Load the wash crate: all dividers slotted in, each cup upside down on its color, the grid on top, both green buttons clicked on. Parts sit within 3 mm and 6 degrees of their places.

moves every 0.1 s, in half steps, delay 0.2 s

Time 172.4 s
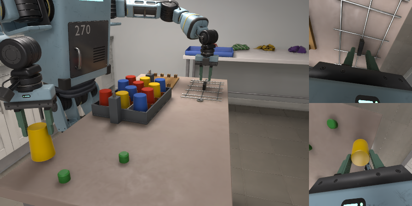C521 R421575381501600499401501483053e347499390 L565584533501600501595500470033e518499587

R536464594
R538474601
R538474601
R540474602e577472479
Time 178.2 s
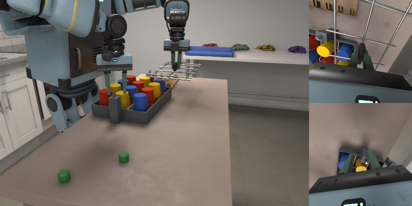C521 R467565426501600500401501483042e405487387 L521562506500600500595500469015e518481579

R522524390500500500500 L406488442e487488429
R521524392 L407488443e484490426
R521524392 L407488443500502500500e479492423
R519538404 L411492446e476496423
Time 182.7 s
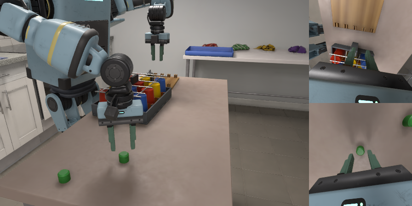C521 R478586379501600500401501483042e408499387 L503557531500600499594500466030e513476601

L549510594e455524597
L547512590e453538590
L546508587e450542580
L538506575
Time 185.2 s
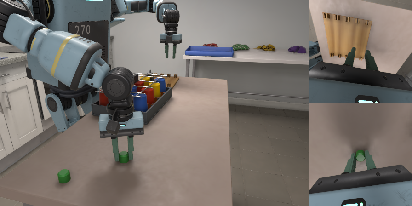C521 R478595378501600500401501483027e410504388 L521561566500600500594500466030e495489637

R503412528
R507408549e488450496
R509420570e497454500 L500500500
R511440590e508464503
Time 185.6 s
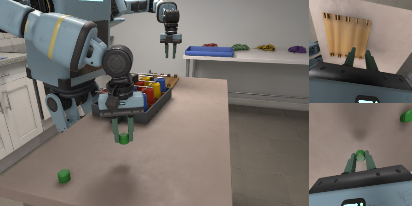C521 R478579382501600500401501483027e406497387 L521561566500600500594500466030e495489637

R511460603
R512476611
R514482612
R512488611
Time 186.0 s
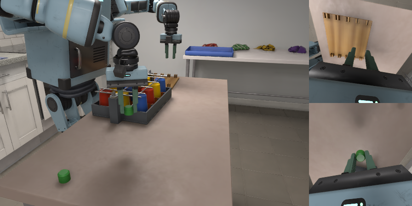C521 R480568402501600499401501483027e407490387 L521561566500600500594500466030e495489637

R514488612e550486524
R514488612e555484530
R512488611e558486533
R512488611e562490538
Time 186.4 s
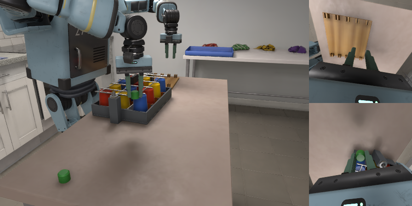C521 R483565426501600499401501483027e416487391 L521561566500600500594500466030e495489637

R514490612e565492543
R514486612e565490550
R513488614
R512488611
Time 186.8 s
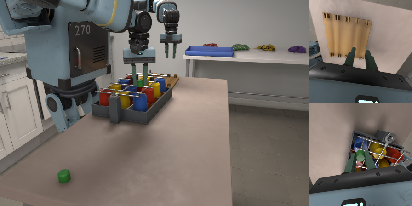C521 R486562451501600499401501483027e429484399 L521561566500600500594500466030e495489637

R514488609
R515488611
R513488614e557492580
R513488614
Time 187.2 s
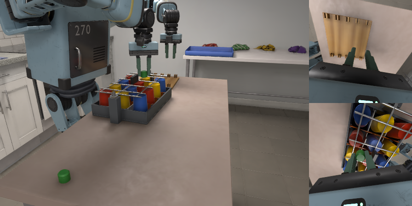C521 R488560475501600499401500483027e443483413 L521561566500600500594500466030e495489637

R514486612
R512488611
R514490609
R512502598
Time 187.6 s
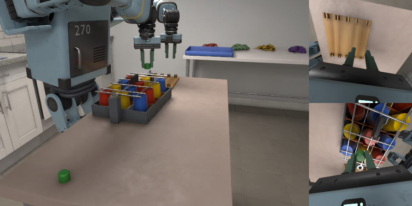C521 R491557499500600500401500483027e455482431 L521561566500600500594500466030e495488637

R509516580
R506528551
R503532522
R502524504
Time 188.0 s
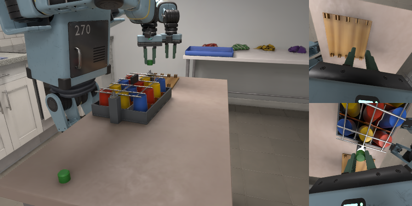C521 R493558519500600500401500483027e461485449 L521561567500600500594500466030e495488637

hold
hold
hold
R496504502
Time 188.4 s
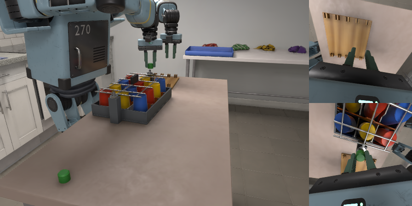C521 R493563520501600500401501483027e462488452 L521561566500600500594500466030e495488637

R495512504
R495518504
R497518500
R500518500
R500522500
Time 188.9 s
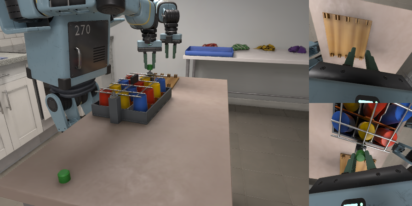C521 R492565520500600500401500483027e462489452 L521561566500600500594500466030e495488637

R499526502502500501500
R499522502
R497526500
R497532500
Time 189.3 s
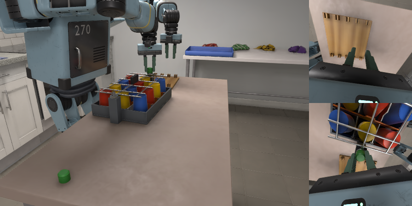C521 R492568520500600500401500483027e462491453 L521561566500600500594500466030e495488637

R497534500
hold
hold
hold
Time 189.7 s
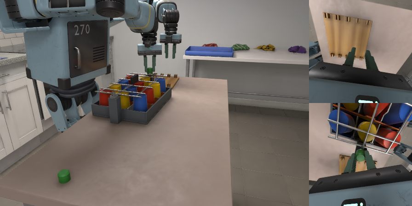C521 R492568520501600500401501483027e462491453 L521561566500600500594500466030e495488637

R499520502
R500506500
R500500500500500500500
R500496500
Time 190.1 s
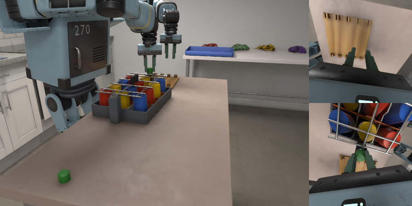C521 R492568520500600500401500483027e462491453 L521561566500600500594500466030e495489637

hold
Re499488502
hold
hold
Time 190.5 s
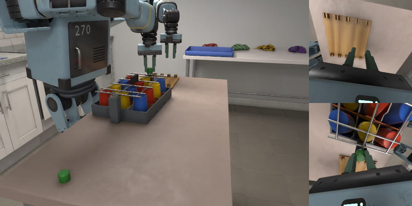C521 R492568520500600500401500483027e463491452 L522561566500600500594500466030e495489637

R500498500500500500514
R500496500
R498482499
R498468493
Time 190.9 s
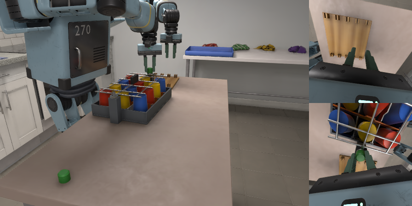C521 R492568520501600500401501483034e463490453 L522561566500600500594500466030e495489638

R491448475
R484438452
R477454426
R468484404
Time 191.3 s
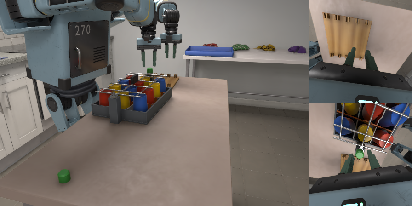C521 R491559517501600500401501483041e462486450 L522561567500600500594500466030e495489637

R466504395
R467510393
R467514393
R466514395
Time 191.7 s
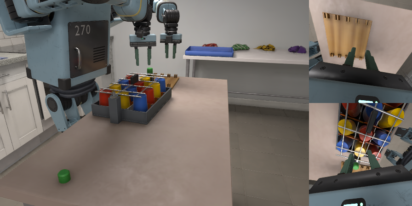C521 R485556496501600500401501483041e455481431 L521561566500600500594500466030e495489637

R466514395e434498418
R466514395e428498423
R465514392e423502427
R464514393e420508430
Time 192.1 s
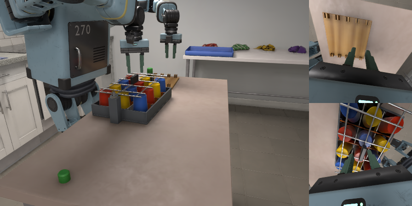C521 R478559473501600500401501483041e442481412 L521561566500600500594500466030e495489637

R467514393e417508438
R467514393
R468512394
R466514395
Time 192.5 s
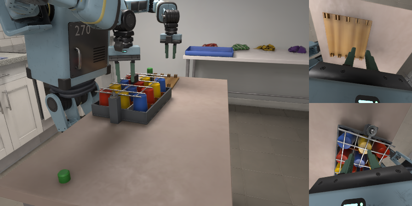C521 R471561450501600500401501483041e424482396 L521561566500600500594500466030e495489637

R466514395
R466512395e414508474
R467512393
R467512393
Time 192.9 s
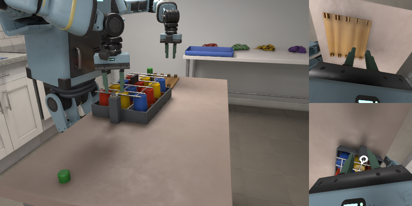C521 R464564427501600500401501483041e405485387 L521561566500600500594500466030e495489637

R466514395
R467514393
R467514393
R467514393e453508499
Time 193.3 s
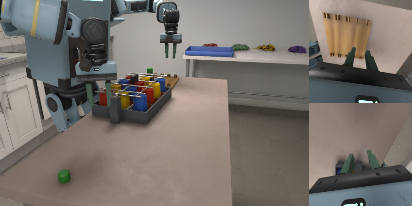C521 R457567404501600500401501483041e387488383 L521561566500600500594500466030e495488637

R467512393e462504500
R466512395
R466518395
R467530399
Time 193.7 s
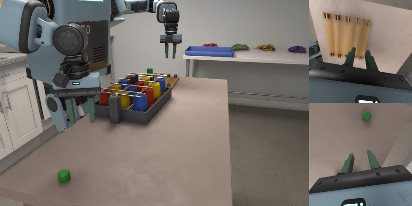C521 R450570382501600500401501483041e377491383 L521561566500600500594500466030e495489637

R476550418
R481568437
R489566466
R496546489
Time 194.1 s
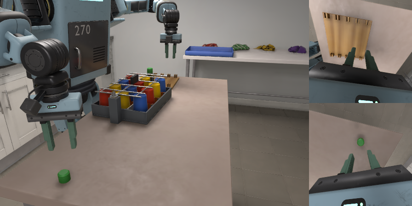C521 R443578362501600500401501483041e374494383 L521561566500600500594500466030e495489637

R500522500
hold
R500500500
hold
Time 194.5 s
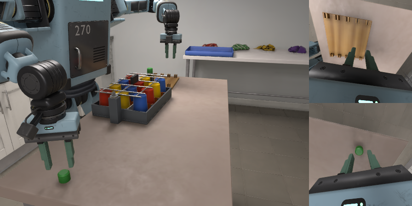C521 R442586359501600500401501483041e377497383 L521561566500600500594500466030e495489637

R500504500
R504516498
R508532499
R506540499
R503538500
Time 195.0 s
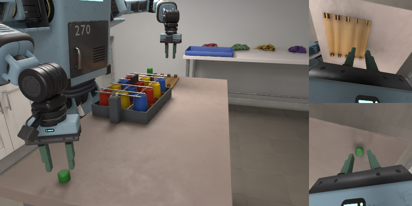C521 R443589358501600500401501483041e378497383 L521561566500600500594500466030e495489637

R500524500
hold
hold
R500500500500500500460
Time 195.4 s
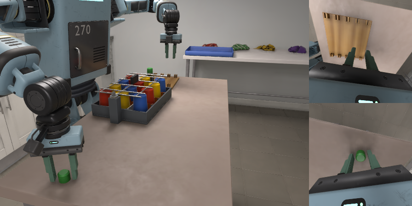C521 R444595359501600500401501483041e382500383 L521561566500600500594500466030e495489637

R500500500
hold
hold
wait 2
R500498500
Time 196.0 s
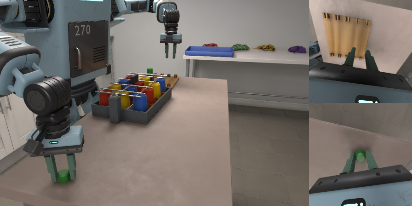C521 R444595359501600500401501483027e382500383 L521561566500600500594500466030e495489637

R502486504
R503472512
R509464540
R516462568
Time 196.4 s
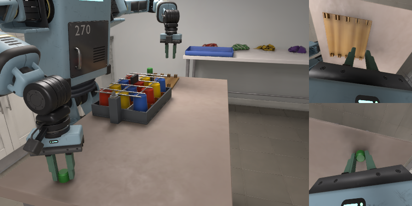C521 R444594359501600500401501483027e381500383 L521561566500600500594500466030e495489637

R522460586
R524458592
R525460595
R525462595
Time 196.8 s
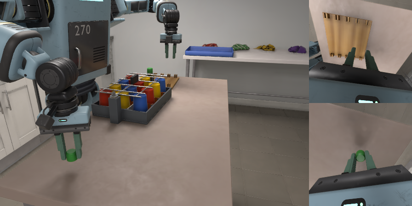C521 R447586371501600500401501483027e378497383 L521561566500600500594500466030e495489637

R525462595
R525460595e527482501
R525460595e534480501
R525460595e542482502
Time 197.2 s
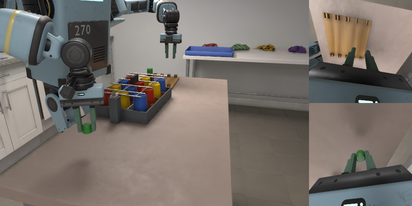C521 R452577392501600500401501483027e380495383 L521561566500600500594500466030e495489637

R523464597e550484504
R525460595e556480506
R524460592e560478511
R523462594e566478513
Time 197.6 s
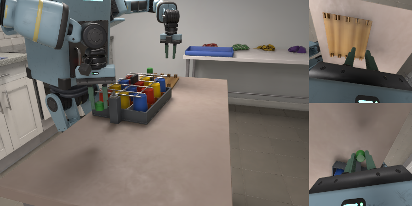C521 R456569413501600500401501483027e389491383 L521561566500600500594500466030e495488637

R523468584e563480516
R517484569e556488516
R511498544
R504516521
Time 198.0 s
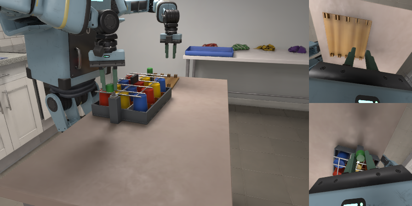C521 R461561432500600500401500483027e402486386 L521561566500600500594500466030e495489637

R502518507
hold
hold
hold
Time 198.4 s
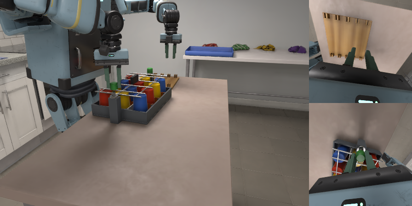C521 R463563438500600500401500483027e408486388 L521561566500600500594500466030e495489637

R496506499
R494512498
R496516499
R498518499
R500520500
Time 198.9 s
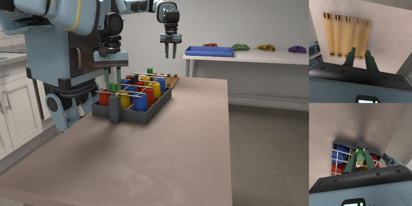C521 R462564438501600500401501483027e408487388 L521561566500600500594500466030e495488637

R499522502
R500520500
R500522500
R498530499
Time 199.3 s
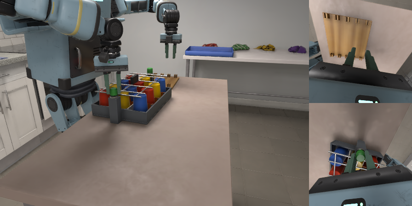C521 R462568438501600500401501483027e408489388 L521561566500600500594500466030e495489637

R497534500
R497536500
hold
hold
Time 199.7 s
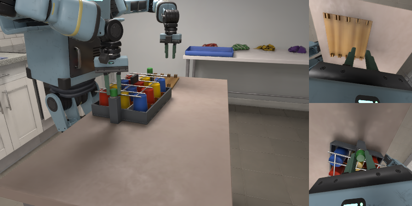C521 R462568438501600500401501483027e409490388 L521561567500600500594500466030e495488637

hold
R498520499
R498506499
R498500499498500499500
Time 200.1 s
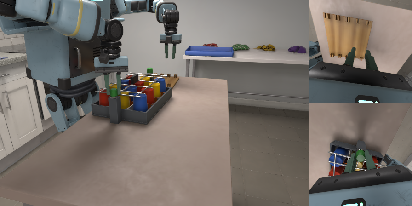C521 R462568438501600500401501483027e409490388 L521561567500600500594500466030e495488637

R500496500
hold
hold
hold
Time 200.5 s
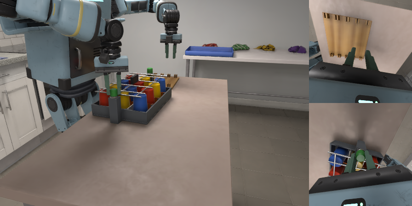C521 R462568438501600500401500483027e409490388 L522561566500600500594500466030e495489638

hold
R498498499500500500513
R498496499
R498482499
R496466495e488478499
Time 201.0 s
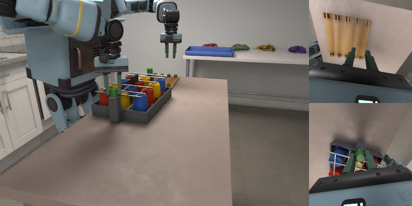C521 R462568438500600500401500483038e408490388 L522561566500600500594500466030e495488637

R487448475e463472492
R475442450e435476485
R462466425500500500500e412496480
R454494406e398512481
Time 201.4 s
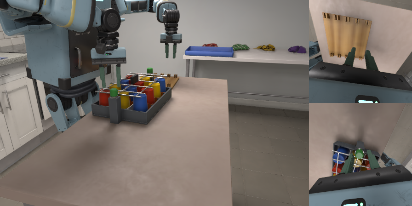C521 R460559434501600500401501483040e404486387 L522561567500600500594500466030e495488637

R449516399e399524487
R451520403e408522494
R463518428
R477510452
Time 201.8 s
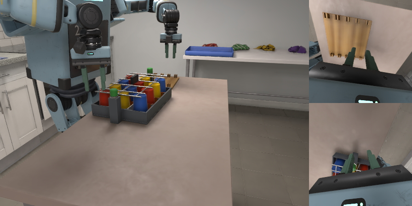C521 R451558415501600500401501483040e384487383 L521561566500600500594500466030e495488637

R490504477
hold
hold
hold
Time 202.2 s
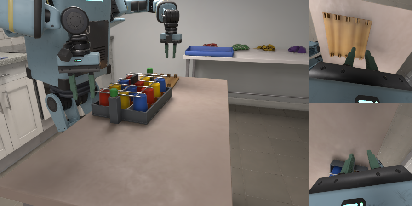C521 R446560406501600500401501483040e373490383 L521561566500600500594500466030e495489638

hold
hold
hold
hold
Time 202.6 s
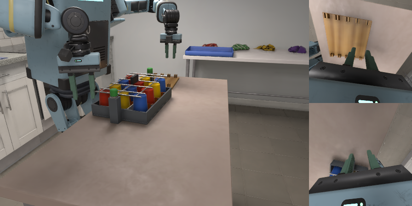C521 R446560406501600500401501483040e374490383 L521561566500600500594500466030e495489637

hold
hold
hold
hold
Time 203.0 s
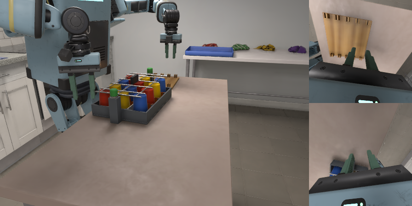C521 R446560406501600499401501483040e374490383 L521561566500600500594500466030e495489637

done
